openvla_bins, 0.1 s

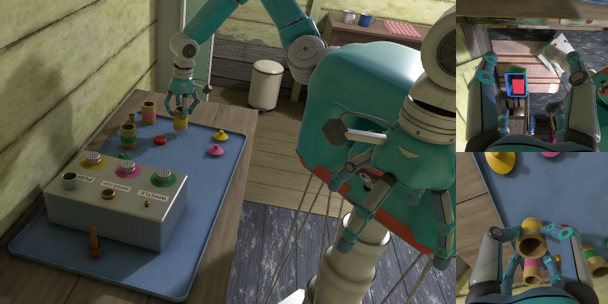R -150 -130 1198, -12 81 57, -94 10 -33, 40, tips 0 -27 124, 26 0 123, 0 26 123, -28 0 123. L 185 79 446, -11 81 57, -61 -51 61, 126, tips 0 73 123, 73 0 123, 0 -73 123, -73 0 123. Base. Camera 679, 12 -82 -57

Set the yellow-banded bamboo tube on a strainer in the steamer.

121 130 110 128 128 128 52 128 128 128 128 128 128 128 128 128 128 128 128 128 128 128 128 128 128 255 128 128 128 128 128 128 128 128 128 128 128 128 128 128 128
